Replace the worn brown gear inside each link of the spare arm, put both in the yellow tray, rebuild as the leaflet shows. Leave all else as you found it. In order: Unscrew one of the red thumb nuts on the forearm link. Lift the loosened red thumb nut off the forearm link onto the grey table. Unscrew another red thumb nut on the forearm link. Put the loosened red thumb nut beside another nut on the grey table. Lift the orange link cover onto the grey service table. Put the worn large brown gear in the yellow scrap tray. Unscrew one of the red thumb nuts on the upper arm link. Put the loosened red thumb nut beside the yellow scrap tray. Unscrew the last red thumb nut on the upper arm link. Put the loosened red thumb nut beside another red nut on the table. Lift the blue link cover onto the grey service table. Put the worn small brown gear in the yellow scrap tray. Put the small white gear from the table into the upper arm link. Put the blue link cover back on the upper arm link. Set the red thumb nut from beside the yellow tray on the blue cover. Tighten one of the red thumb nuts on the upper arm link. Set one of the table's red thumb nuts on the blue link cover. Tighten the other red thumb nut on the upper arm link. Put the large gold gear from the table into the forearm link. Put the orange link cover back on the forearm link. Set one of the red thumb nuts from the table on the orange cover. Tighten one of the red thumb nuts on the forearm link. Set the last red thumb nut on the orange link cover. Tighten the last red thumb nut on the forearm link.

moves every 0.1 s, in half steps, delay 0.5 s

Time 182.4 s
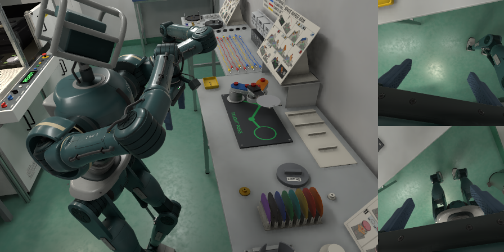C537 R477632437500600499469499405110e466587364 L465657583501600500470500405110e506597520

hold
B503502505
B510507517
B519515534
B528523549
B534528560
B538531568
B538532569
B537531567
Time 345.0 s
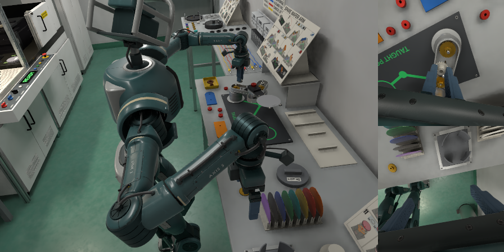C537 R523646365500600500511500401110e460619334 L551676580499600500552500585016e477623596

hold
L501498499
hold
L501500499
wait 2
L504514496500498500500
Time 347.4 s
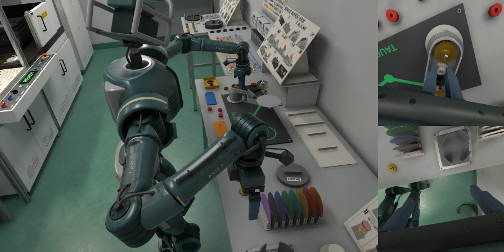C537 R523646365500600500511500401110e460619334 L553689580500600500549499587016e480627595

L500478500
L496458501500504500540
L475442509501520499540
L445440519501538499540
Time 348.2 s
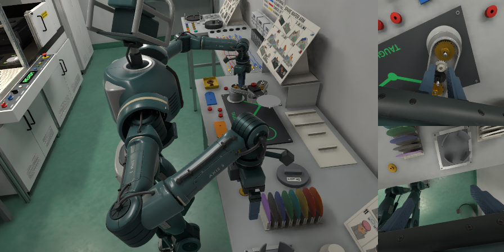C537 R523646365500600500511500401110e460619334 L552684580500600500551500586027e479626595

L407576532501566501500
L418580529501562501500
L441564520499546501500
L459544513499530501500
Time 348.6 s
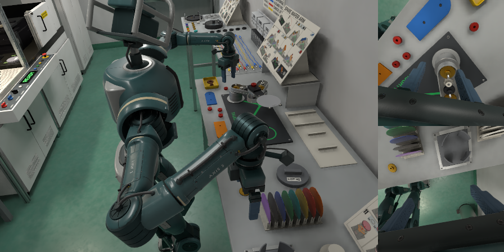C537 R523646365500600500511500401110e460619334 L534679587501600500580499560063e462622601

L480522506500514500500
hold
hold
hold
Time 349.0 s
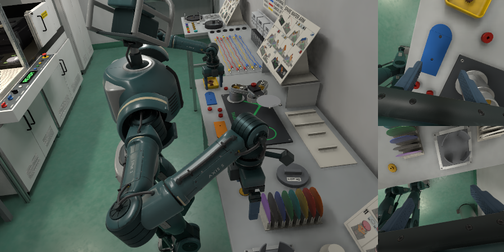C537 R523646365500600500511500401110e460619334 L515694593500600501598500518071e444621603

L501520501500500500496
L501540501
L500552500
L501550499
L500536500
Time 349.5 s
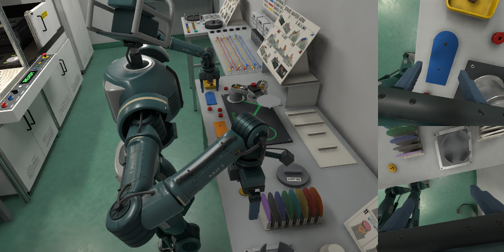C537 R523646365500600500511500401110e460619334 L511699594500600500600500508071e440620603

L500516500500500500473
L500504500
hold
hold
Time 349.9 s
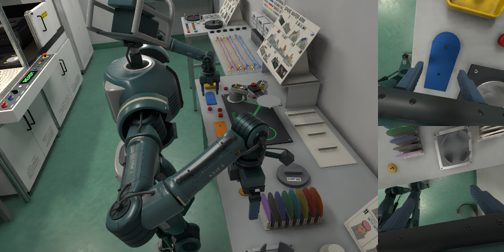C537 R523646365500600500511500401110e460619334 L511705595500600500600500508067e442621603

L500496500
L500480500
L503456500
L513424493500496500500
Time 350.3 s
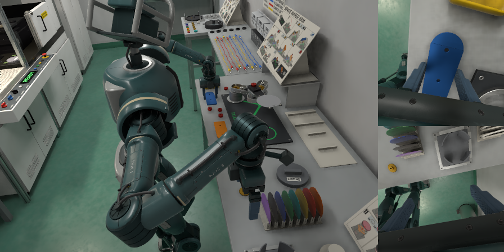C537 R523646365500600500511500401110e460619334 L511710594500600500600500508056e444623603

L524400484500488500500
L544394473500464500500
L561406461499440501500
L580422450499428501500e581508498
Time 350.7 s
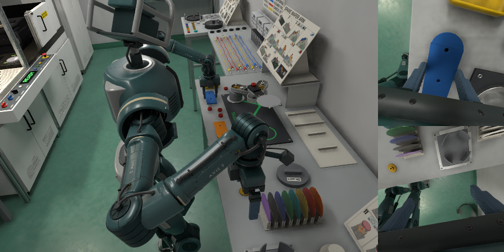C537 R523646365500600500511500401110e460619334 L511708595500600500600500508055e443622603

L593442443499428501500e600504492
L600464438500426500500
L597482439500424500500
L575494453500440500500
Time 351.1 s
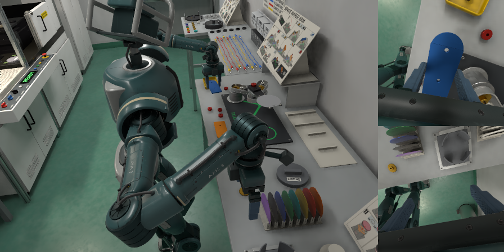C537 R523646365500600500511500401110e460619334 L518687590500600500596500526055e443621603

L551500469500462500500
L524500484501482499500
hold
hold
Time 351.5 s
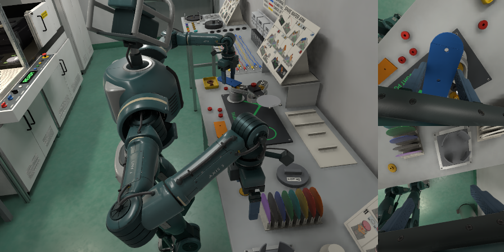C537 R523646365500600500511500401110e460619334 L538676578499600500569500573055e463622601

hold
hold
hold
hold
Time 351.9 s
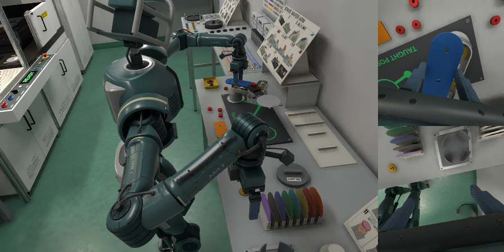C537 R523646365500600500511500401110e460619334 L547676572500600500549500587055e476623597

L500502503
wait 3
L513502513
L526508525499498499500
L534514531
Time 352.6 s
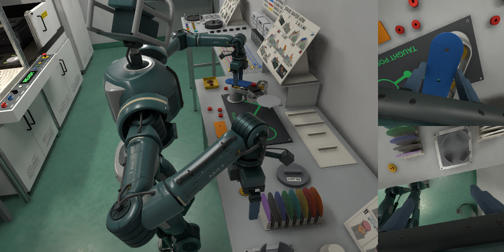C537 R523646365500600500511500401110e460619334 L547676573500600501549500587055e476623597

L536518529500500500500
L524522518
L511524506
L503522500
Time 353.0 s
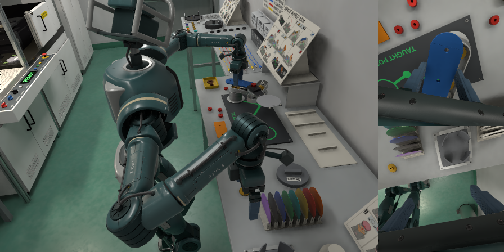C537 R523646365500600500511500401110e460619334 L548677574500600501549500587055e476623597

L501520499
L501518499
L500516500
L500508500
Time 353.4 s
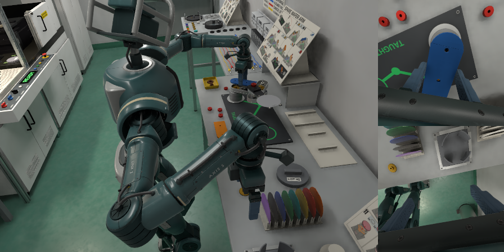C537 R523646365500600500511500401110e460619334 L554680579499600500548501587055e481625594

hold
hold
L500504500
L499502499
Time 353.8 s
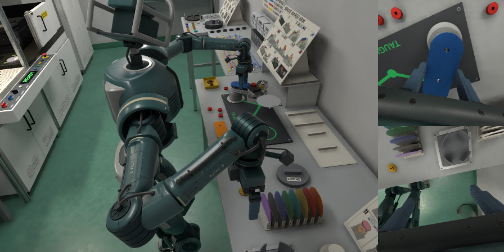C537 R523646365500600500511500401110e460619334 L555685579500600500549500587055e481626594

L500502497
hold
hold
L499500501
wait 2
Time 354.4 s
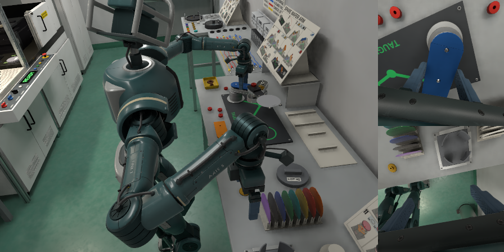C537 R523646365500600500511500401110e460619334 L555685579500600500549500587055e481626594

hold
L500502500
L500506500
L500506500
